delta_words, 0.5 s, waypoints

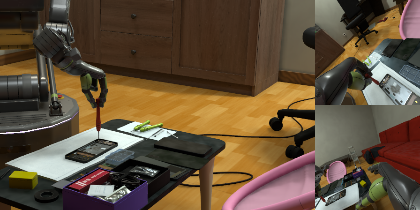R -563 278 1194, 85 50 16, 31 -22 -93, 96, tips 15 -12 123, 21 106 124, 4 106 125, -13 107 122, -28 104 102. L -167 401 1361, 13 99 2, -77 12 -62, 0, tips 14 -41 124, 24 -56 126, 7 -54 125, -11 -43 56, -22 -42 51. Camera 796, 1 28 96, 100 -2 0

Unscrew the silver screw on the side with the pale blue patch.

R right 0 tipaway 0 L up 7 away 4 cw 41t500490496i498507497m500505498r500500500l500500500
